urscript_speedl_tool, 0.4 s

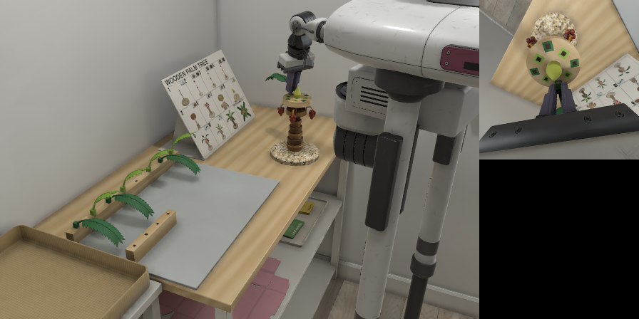R 166 540 1549, -10 97 21, -87 1 -49, 11. Base. Camera 774, 0 46 89, 100 1 0

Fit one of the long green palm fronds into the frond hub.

speedl(in_tool([0.005, 0.000, 0.022, 0.00, 0.00, 0.00]), a=5)
rq_move(195)
set_base([0.000, 0.000, 0.000])
